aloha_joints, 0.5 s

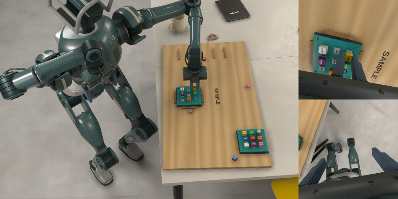R joints 141 41 -101 112 -46 98 -110, 322 -144 374, 0 0 -100, 0 -100 0, 110. L joints 90 75 -104 121 -98 78 4, 366 326 60, 0 1 -100, 67 74 1, 16. Torso joints 312. Base. Camera 1239 -591 1450, -53 38 -76, 66 75 -8
[1.571, 1.309, -1.812, 2.105, -1.703, 1.367, 0.078, 0.15, 2.466, 0.715, -1.764, 1.951, -0.801, 1.705, -1.918, 1.00, 0.312, 0.000, 0.000, 0.000]

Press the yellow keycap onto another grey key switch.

[1.563, 1.311, -1.814, 2.100, -1.705, 1.359, 0.066, 0.00, 2.466, 0.715, -1.765, 1.951, -0.801, 1.704, -1.918, 1.00, 0.312, 0.000, 0.000, 0.000]
